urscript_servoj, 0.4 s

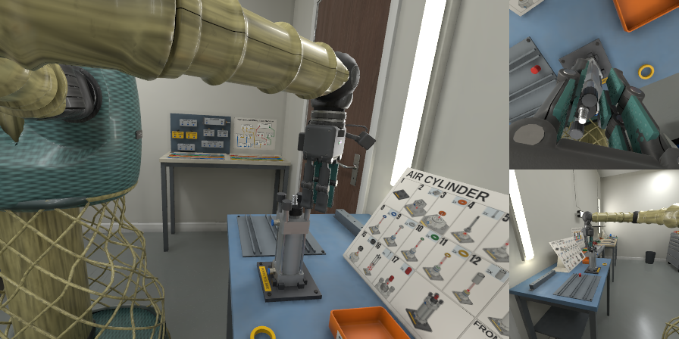R joints 102 71 80 109 94 90 81, 674 -441 220, 0 0 -100, -69 -72 0, 26. Torso joints 709. Base. Camera 471 -862 376, 16 96 -22, 99 -15 6
servoj([1.7875, 1.2403, 1.3988, 1.8964, 1.6490, 1.5788, 1.4147])
rq_move(196)
set_torso([0.709])
set_base([0.000, 0.000, 0.0000])

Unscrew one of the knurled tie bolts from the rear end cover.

servoj([1.8274, 1.2612, 1.3694, 1.9201, 1.6600, 1.5899, 2.2424])
set_torso([0.702])
set_base([0.000, 0.000, 0.0003])
